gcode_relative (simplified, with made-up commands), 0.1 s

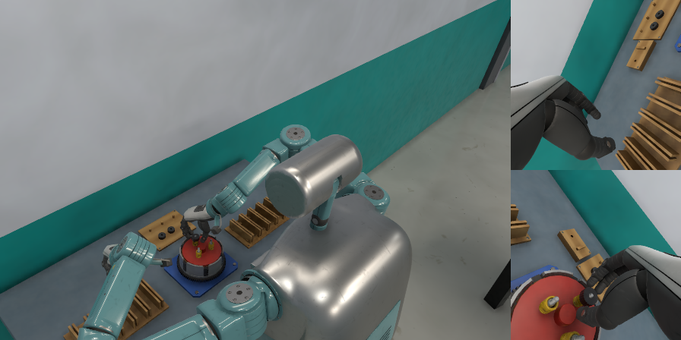R 462 30 120, 0 -1 -100, 95 31 0, 31, tips 16 23 125, 24 69 125, 6 69 125. L 429 333 203, 7 26 -96, -97 25 0, 21, tips 15 -22 125, 15 -72 126, 6 -43 74. Base. Camera -261 653 1142, 50 -61 -62, -72 -69 9

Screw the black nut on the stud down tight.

T1 G91 G1 X0.1 Y0.3 Z-0.1 A0.0 B0.2 C7.6 S30.1
